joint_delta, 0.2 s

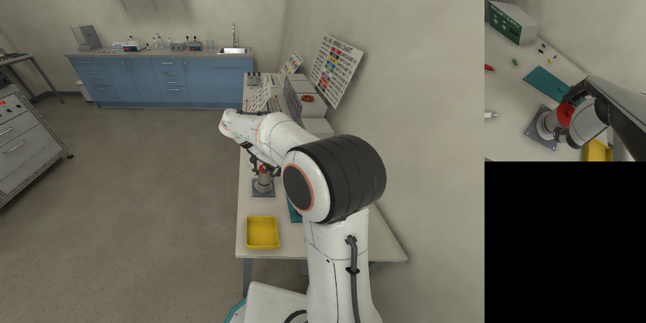R joints -35 23 91 -65 100 92, 576 198 116, 1 0 -100, 20 -98 0, 52, tips 21 27 176, 34 101 178, 9 100 178, -14 57 84, -30 57 76. Torso joints 459. Camera 22 177 682, 72 17 -68, 23 -97 0

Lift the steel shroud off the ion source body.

R500497497498506494485t502526494i499487497m500488496r499501496l500501497
